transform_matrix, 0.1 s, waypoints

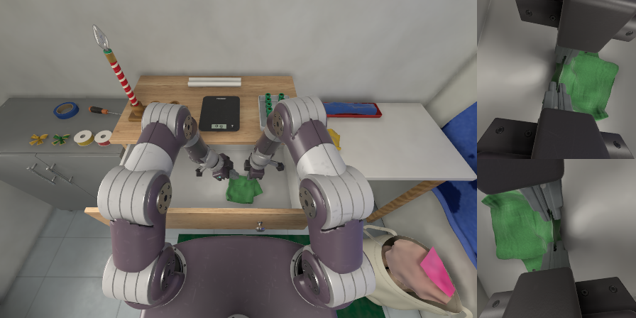R 446 -52 29, 6 17 -98, 100 1 6, 3. L 449 16 33, 7 -55 -84, -100 -1 -8, 4. Base. Head 0 55. Camera 15 0 783, 57 0 -82, 0 -100 0
right matrix: -0.024 0.998 0.062 0.446 0.985 0.013 0.173 -0.052 0.171 0.065 -0.983 0.029; gripper: 0.003
left matrix: -0.037 -0.997 0.068 0.449 -0.838 -0.007 -0.546 0.016 0.545 -0.077 -0.835 0.033; gripper: 0.004
base: 0.000 0.000 0.000
head: 0.001 0.961

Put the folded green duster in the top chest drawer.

right matrix: -0.042 0.986 0.162 0.457 0.983 0.012 0.181 -0.051 0.177 0.167 -0.970 0.028; gripper: 0.000
left matrix: -0.089 -0.985 0.149 0.459 -0.838 -0.007 -0.546 0.015 0.539 -0.174 -0.824 0.032; gripper: 0.006
base: 0.000 0.001 0.000
head: 0.003 0.961
